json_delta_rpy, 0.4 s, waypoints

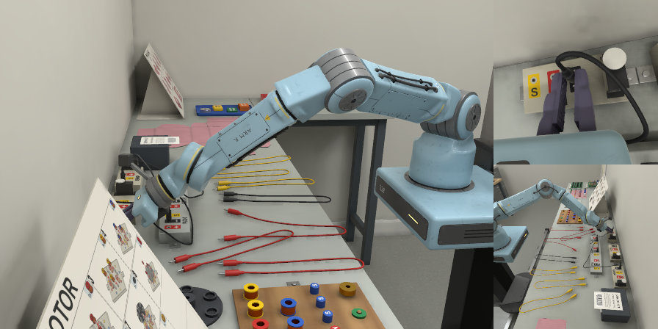R 831 152 64, 82 0 -57, 0 -100 0, 11. Base. Camera 711 1104 511, -14 -93 -33, -99 14 2

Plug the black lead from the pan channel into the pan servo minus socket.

{"arm": {"position": {"x": 10.4, "y": -0.1, "z": -5.6}, "rotation": {"roll": -0.1, "pitch": 0.0, "yaw": 0.1}, "grip": 0.00}, "base": {"forward": 0.0, "left": 0.5, "turn_left": 0.0}}
